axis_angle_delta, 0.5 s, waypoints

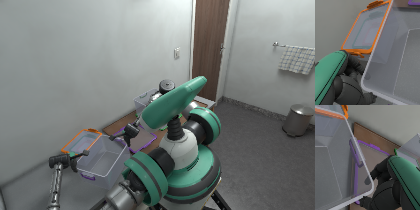R 409 39 120, 6 -1 -100, 93 -37 6, 10, tips 15 31 122, 15 66 124, 7 46 63, -10 43 56, -22 41 51. L 478 333 121, 6 -2 -100, -93 36 -6, 12, tips 14 -28 123, 15 -66 124, 7 -45 62, -10 -43 56, -22 -42 51. Base. Camera -276 429 866, 61 -59 -54, -72 -69 -6

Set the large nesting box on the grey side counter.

right position: 0.0 0.3 -0.1; rotation: 0.85 0.22 0.48 0.1; gripper: 1.8; thumb: 0.0 -1.0 0.1; index: 0.0 0.8 0.0; middle: 0.0 0.0 0.2; ring: 0.0 -0.1 0.1; little: 0.0 0.0 0.1
left position: -0.1 -0.4 -0.3; rotation: -0.09 0.54 -0.84 0.2; gripper: 2.0; thumb: 0.0 0.8 0.1; index: 0.0 -0.8 0.1; middle: 0.0 0.0 0.2; ring: 0.0 0.0 0.1; little: 0.1 0.0 0.0
base: 0.0 0.0 0.0
